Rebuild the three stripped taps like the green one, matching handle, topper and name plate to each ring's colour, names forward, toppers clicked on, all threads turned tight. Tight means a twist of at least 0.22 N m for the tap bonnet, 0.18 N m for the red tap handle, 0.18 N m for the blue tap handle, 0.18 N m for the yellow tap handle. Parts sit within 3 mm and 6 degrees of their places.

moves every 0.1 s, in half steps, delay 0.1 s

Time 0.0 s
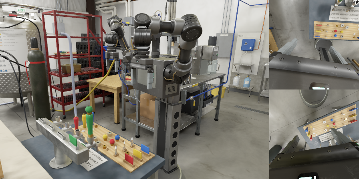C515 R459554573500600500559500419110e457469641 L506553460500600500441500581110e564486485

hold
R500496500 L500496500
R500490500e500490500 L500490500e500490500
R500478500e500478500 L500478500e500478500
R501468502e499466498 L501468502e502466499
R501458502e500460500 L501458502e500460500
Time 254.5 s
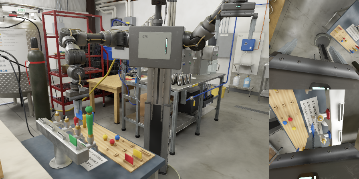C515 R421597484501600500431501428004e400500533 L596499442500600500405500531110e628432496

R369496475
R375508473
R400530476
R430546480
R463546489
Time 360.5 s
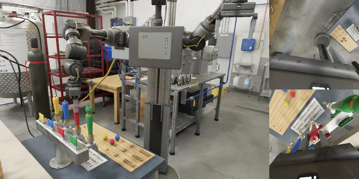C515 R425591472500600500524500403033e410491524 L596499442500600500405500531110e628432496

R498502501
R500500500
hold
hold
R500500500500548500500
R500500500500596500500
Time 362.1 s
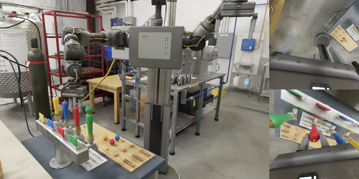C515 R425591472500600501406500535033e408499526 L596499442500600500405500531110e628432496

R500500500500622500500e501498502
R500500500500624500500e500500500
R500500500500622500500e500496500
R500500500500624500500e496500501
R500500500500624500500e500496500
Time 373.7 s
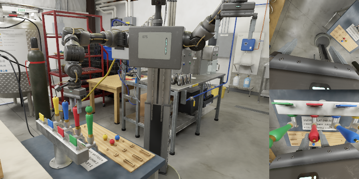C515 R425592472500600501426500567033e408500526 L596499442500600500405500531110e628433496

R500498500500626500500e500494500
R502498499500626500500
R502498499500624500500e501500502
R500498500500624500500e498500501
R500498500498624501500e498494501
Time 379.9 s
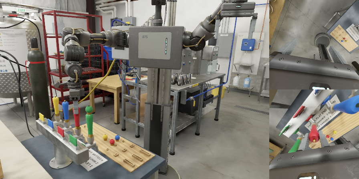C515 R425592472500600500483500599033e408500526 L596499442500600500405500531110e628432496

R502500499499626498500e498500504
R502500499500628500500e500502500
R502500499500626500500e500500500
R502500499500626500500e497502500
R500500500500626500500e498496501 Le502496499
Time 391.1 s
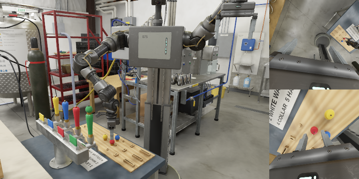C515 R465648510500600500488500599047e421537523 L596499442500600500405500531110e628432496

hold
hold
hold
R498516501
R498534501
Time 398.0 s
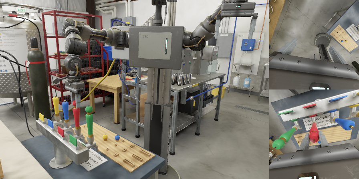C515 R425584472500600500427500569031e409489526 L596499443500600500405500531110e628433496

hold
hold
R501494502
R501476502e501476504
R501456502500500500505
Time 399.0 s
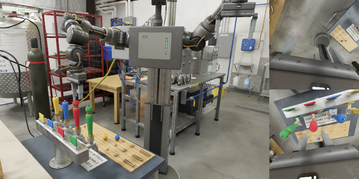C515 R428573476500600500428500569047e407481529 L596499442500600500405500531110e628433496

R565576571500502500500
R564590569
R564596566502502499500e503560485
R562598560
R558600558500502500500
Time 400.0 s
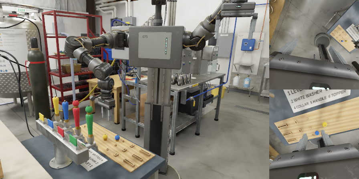C515 R459619509500600500431499572047e411515523 L596499442500600500405500531110e628432496

R554602557500502500500
R542592545
R531578532500502500500
R515556516
R504536505
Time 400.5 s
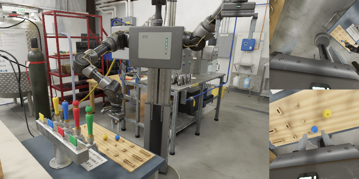C515 R472645522500600501432499573047e422540524 L596499442500600500405500531110e628432496

R500516500
hold
hold
R500500500
hold
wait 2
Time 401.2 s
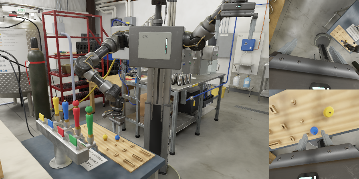C515 R472649522500600500432500573047e422541525 L596499442500600500405500531110e628432496

R500516500
R500532500
R498544501
R500542500
R501534502e505530516
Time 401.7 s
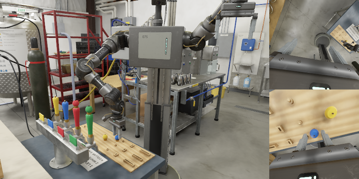C515 R472656522500600501432500573047e424546527 L596499442500600500405500531110e628432496

R500524500e501524517
R498512501e497514513
hold
R500500500
R500500500500500500460
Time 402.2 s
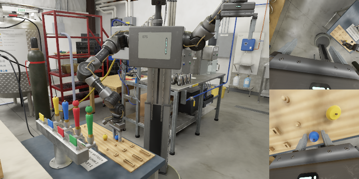C515 R472660522500600500432500573047e424550529 L596499442500600500405500531110e628432496

R500500500500500500460
R500500500500500500460
R500500500500500500465
hold
hold
R497476500
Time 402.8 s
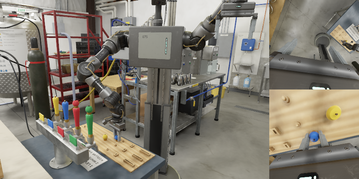C515 R472660522500600501432500573031e424550529 L596499442500600500405500531110e628432496

R490452498
R467428491
R446414487500498500500
R430404484e432412509
R424402482500498500500e433408516
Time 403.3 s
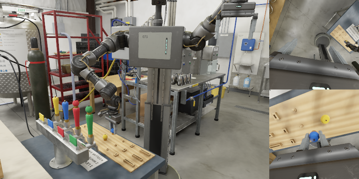C515 R464644520500600500431500573031e416540529 L596499442500600500405500531110e628432496

R421402482e435406525
R421400482500498500500
R422402481
R422402481501498502500
R421404476
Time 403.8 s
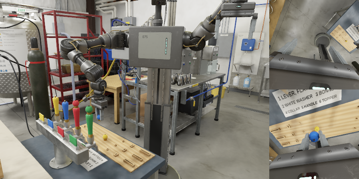C515 R442616514500600499430500572031e397512539 L596499442500600500405500531110e628432496

R420406475502498499500
R419406471e473424546
R421408469500498500500
R420410462501498502500
R420414459501498502500
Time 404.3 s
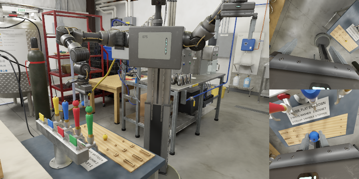C515 R421591507501600500429500570031e389494550 L596499442500600500405500531110e628432496

R421422451501498502500
R424432448498496501500
R440456451
R458482462
R475506476
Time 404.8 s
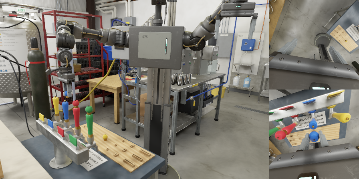C515 R405577496500600500428501569031e390487551 L596499442500600500405500531110e628432496

R490518490
R496516498
hold
R501500502
hold
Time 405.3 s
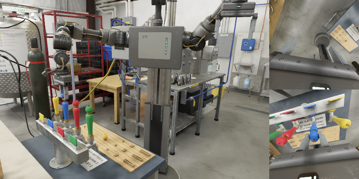C515 R403580493500600500428500569031e391488549 L596499442500600500405500531110e628432496

hold
hold
R500502500
R500504500
R500506500
R500508500
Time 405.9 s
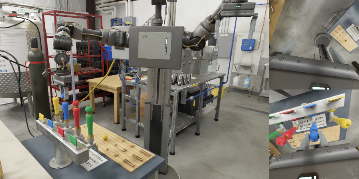C515 R403580493500600500428500569031e391488549 L596499442500600500405500531110e628432496

R500510500
R500510500
R500510500
R500510500
R500510500
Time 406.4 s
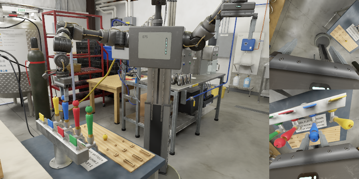C515 R403583493500600500428500569031e391490548 L596499442500600500405500531110e628432496

R500510500
R500512500
R500514500
R500516500502498499500
R498518501
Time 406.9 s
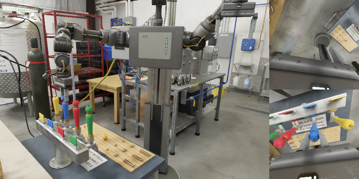C515 R403583493500600499427500569031e391490548 L596499443500600500405500531110e628432496

R498520501502500499500
hold
R501518502
hold
hold
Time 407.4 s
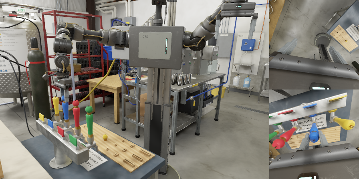C515 R403584493500600500427500569031e391491548 L596499443500600500405500531110e628433496

hold
R500514500
R500512500
R500506500e502494499
R500498500500500500511
R500496500
hold
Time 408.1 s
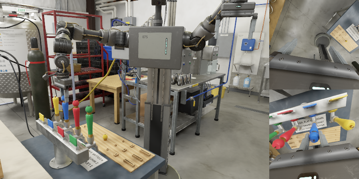C515 R403584493500600500427500569031e391489548 L596499442500600500405500531110e628433496

hold
R501494502
R501478502
R501458502502500499505
R505446503
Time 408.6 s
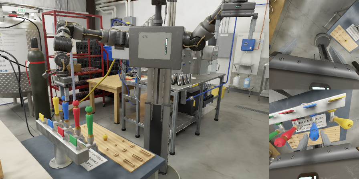C515 R403581493500600500427500569047e391488548 L596499442500600500405500531110e628433496

R512450511500500500500
R532480526
R550516539
R565552551
R571574553
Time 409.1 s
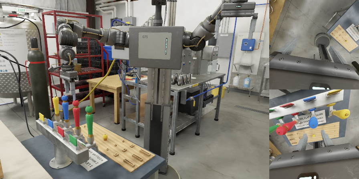C515 R413578501500600500427500569047e389487552 L596499443500600500405500531110e628433496

R573588549e500546487
R571594546e507550477
R567598541
R564600538
R562602535
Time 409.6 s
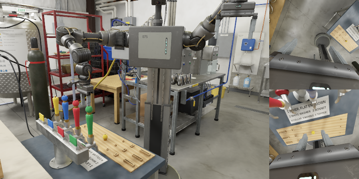C515 R430602512500600500427500569047e391501546 L596499442500600500405500531110e628432496

R559606534
R557606531e530580468
R557608531
R557606528
R555606530
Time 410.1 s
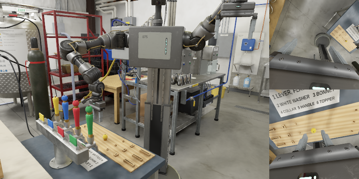C515 R444627520500600500427500569047e397518539 L596499442500600500405500531110e628432496

R542594523
R528578516
R514554507e520536496
R505534503
R500514500
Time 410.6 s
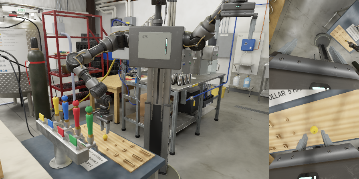C515 R452648524500600500427500569047e406537537 L596499442500600500405500531110e628432496

R500504500
hold
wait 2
R500516500
R500534500
R500544500
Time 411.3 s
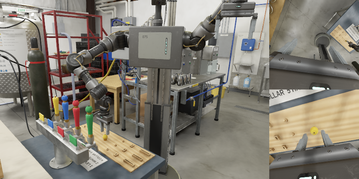C515 R452650524500600500427500569047e407538537 L596499442500600500405500531110e628432496

R500542500
R500534500
R500522500
R500510500
R500504500
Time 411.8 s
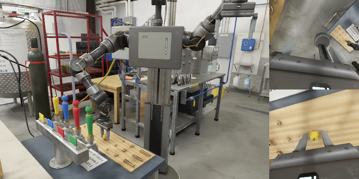C515 R452659524500600500427500569047e410545538 L596499442500600500405500531110e628432496

hold
R500500500500500500460
R500500500500500500460
R500500500500500500460
hold
R500498500500500500468
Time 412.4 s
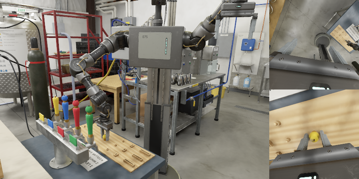C515 R452660524500600500427500569032e410545538 L596499442500600500405500531110e628432496

hold
R500500500
hold
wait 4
R498476501
R491452502
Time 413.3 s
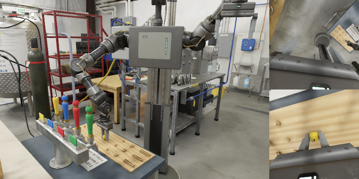C515 R452659524500600500427500569031e410545538 L596499442500600500405500531110e628432496

R470426498
R452410501e449426516
R438398499e442412524
R432396502e441408535
R428396500e447412543
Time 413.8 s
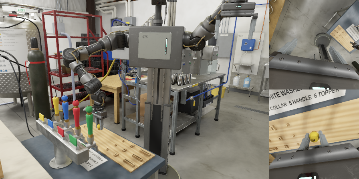C515 R440635524500600499427500569031e396525544 L596499442500600500405500531110e628433496

R426398498e452414549
R425398497
R425398497
R424402495
R421404492
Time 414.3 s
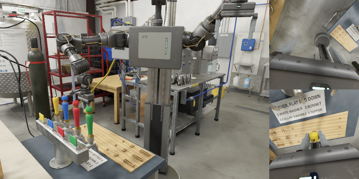C515 R420609523500600500427500569031e385505559 L596499442500600500405500531110e628432496

R417406487
R417408487e486444550
R412412484e493448539
R410416481
R408426479
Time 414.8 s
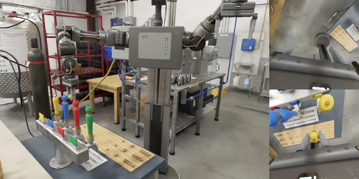C515 R401588519501600500427500569031e382493570 L596499442500600500405500531110e628433496

R410436475
R425466478
R446492482
R471512490
R489520496
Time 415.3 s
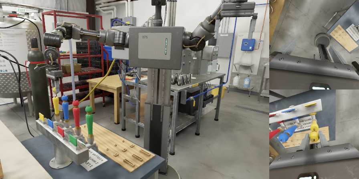C515 R382578514501600500427500569031e382488571 L596499442500600500405500531110e628433496

R497516500
hold
hold
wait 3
R500502500
R500504500
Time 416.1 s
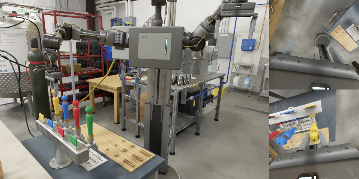C515 R381580514500600500427500569031e382489571 L596499442500600500405500531110e628433496

R500508500
R500510500
R500510500
R500508500
R501510502
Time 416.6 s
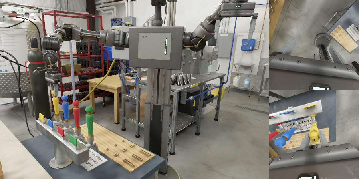C515 R381582514500600500427500569031e382491570 L596499442500600500405500531110e628433496

R501510502
R500508500
R500510500
R500512500
R500516500
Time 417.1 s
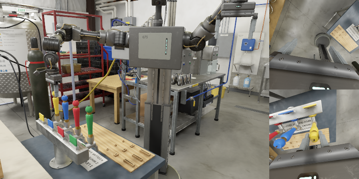C515 R381583514500600500427500569031e382491570 L596499443500600500405500531110e628433496

hold
R500518500
R501518502
R501518502
hold
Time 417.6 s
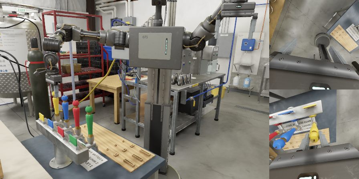C515 R381584514500600500427500569032e382491570 L596499443500600500405500531110e628433496

hold
hold
R501506502
R501498502502500499511
R501496502
hold
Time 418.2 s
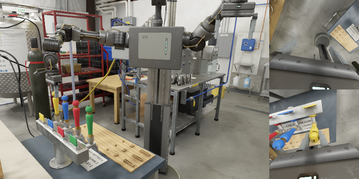C515 R381584514500600500428500569038e382492570 L596499442500600500405500531110e628433496

hold
R501494502
R500478500
R500456500500500500518e501476507
R506430508e501460517
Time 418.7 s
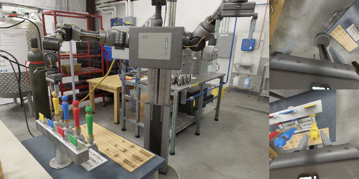C515 R381581514500600500427500569049e382491570 L596499442500600500405500531110e628433496

R518414519e500456528
R543420543e498458548
R565440563e495470561
R579462580e494480569
R580476582e497488562
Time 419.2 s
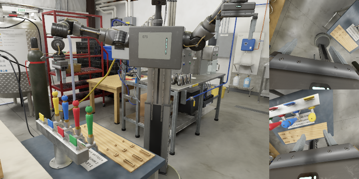C515 R393562526500600500427500569060e381480584 L596499442500600500405500531110e628432496

R568492574e496500549
R551506554e495508535
R531516532
R516520513
R505514503
